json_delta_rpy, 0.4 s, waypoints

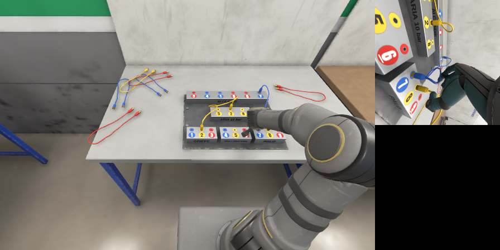R 494 -185 100, 1 -68 -74, 100 -1 2, 19, tips 14 18 90, 14 62 91, 5 38 65. Base. Head 0 50. Camera 17 158 651, 64 0 -77, 0 -100 0

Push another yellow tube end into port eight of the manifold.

{"arm": {"position": {"x": -0.1, "y": 23.7, "z": 94.0}, "rotation": {"roll": 0.0, "pitch": 0.0, "yaw": 0.1}, "grip": 0.23, "thumb": {"thumb_x": 0.2, "thumb_y": 0.1, "thumb_z": -0.1}, "index": {"index_x": -0.2, "index_y": -1.6, "index_z": 0.9}, "middle": {"middle_x": -0.1, "middle_y": -1.2, "middle_z": -2.3}}}
